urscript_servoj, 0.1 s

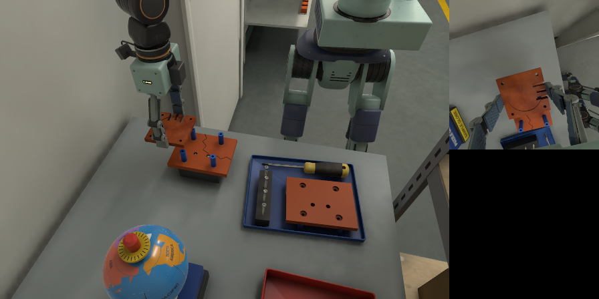R joints 56 51 13 75 -12 55 55, 435 -450 120, 1 0 -100, -99 10 -1, 93. Torso joints 396. Base. Camera 902 -241 589, -65 -12 -75, -15 99 -3
servoj([0.9790, 0.8899, 0.2336, 1.3098, -0.2172, 0.9606, 0.9674])
rq_move(83)
set_torso([0.396])
set_base([0.000, 0.000, 0.0000])

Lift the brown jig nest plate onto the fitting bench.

servoj([1.0165, 0.9981, 0.2466, 1.1744, -0.2535, 0.9876, 0.9309])
rq_move(108)
